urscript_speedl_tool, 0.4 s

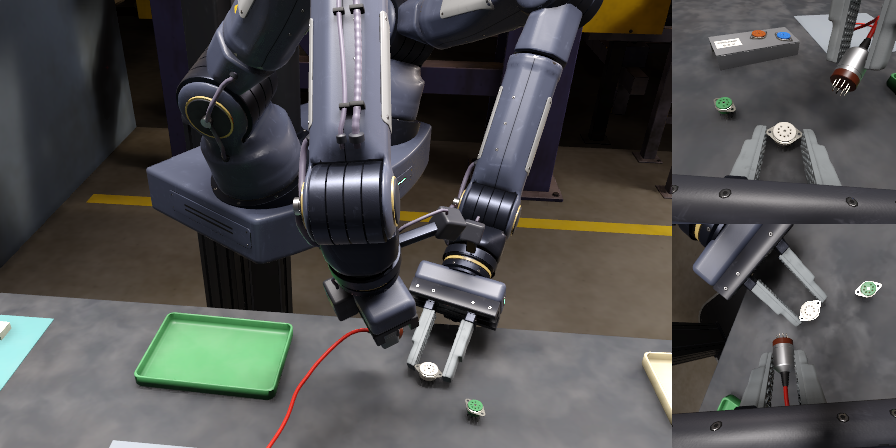R 54 465 540, 18 92 36, 40 26 -88, 20. L 118 538 556, -40 50 -77, -89 -1 46, 33. Camera 1405, 0 52 85, 100 0 0

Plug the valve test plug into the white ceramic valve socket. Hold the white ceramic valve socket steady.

speedl(in_tool([0.045, 0.007, -0.014, 0.00, -0.45, 0.58]), a=5) # right
rq_move(255) # right
speedl(in_tool([0.000, 0.000, 0.000, 0.00, 0.00, 0.00]), a=5) # left
rq_move(201) # left
